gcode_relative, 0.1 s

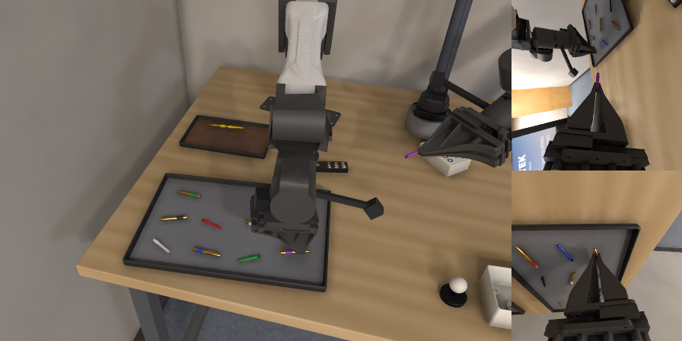R 497 -128 829, 10 -11 -99, 88 48 3, 5. L 293 11 940, 73 -52 -45, -39 23 -89, 3. Camera 958 12 1398, -69 -33 -64, -43 90 0

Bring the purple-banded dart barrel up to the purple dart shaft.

T1 G91 G1 X-10.2 Y4.3 Z12.7 A1.0 B0.5 C7.8 S0.6
T2 G91 G1 X0.0 Y0.0 Z0.0 A0.0 B0.0 C0.0 S0.0
